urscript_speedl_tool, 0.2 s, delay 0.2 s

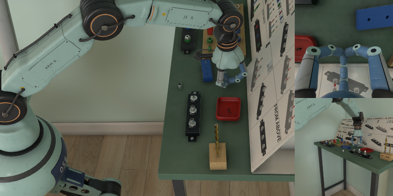R 116 940 979, 0 100 0, 60 0 80, 1, tips 0 -9 132, 8 5 132, -6 4 132. Camera 958, -11 70 71, 99 15 0

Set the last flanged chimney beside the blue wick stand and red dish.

speedl(in_tool([0.000, 0.001, 0.035, 0.00, 0.00, 0.00]), a=5)
rq_move(255)
set_thumb([0.000, 0.000, 0.000])
set_index([0.000, 0.000, 0.000])
set_middle([0.000, 0.000, 0.000])
